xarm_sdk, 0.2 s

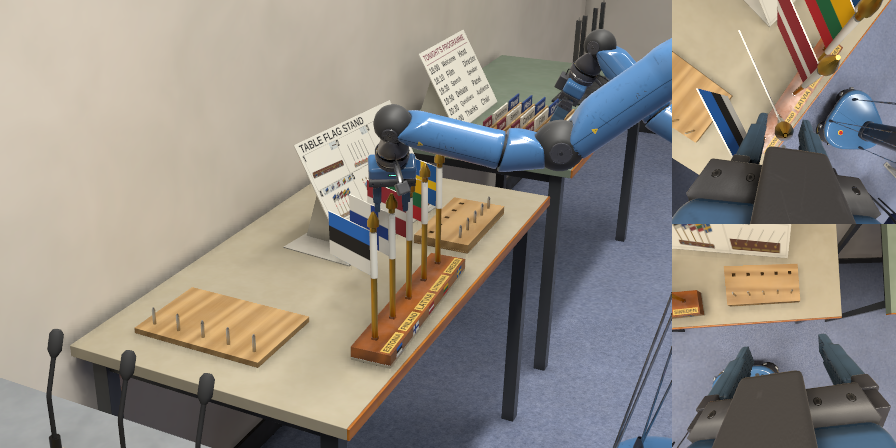R 464 -334 1094, 42 -13 -90, 2 -99 15, 94. L 681 284 1064, 14 -38 -91, -92 -39 2, 46. Base. Camera 23 2106 1865, 36 -84 -40, -92 -39 -1
right.set_servo_cartesian([464.0, -334.3, 1093.5, 170.7, -24.1, 4.8])
right.set_gripper_position(850)
left.set_servo_cartesian([680.6, 284.5, 1063.6, 178.6, -23.9, -66.3])
left.set_gripper_position(420)
base.move(0.0, 0.0, 0.0)

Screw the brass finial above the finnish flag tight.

right.set_servo_cartesian([463.8, -334.5, 1093.5, 170.7, -24.2, 4.8])
left.set_servo_cartesian([681.3, 283.7, 1062.9, 178.8, -20.4, -52.5])
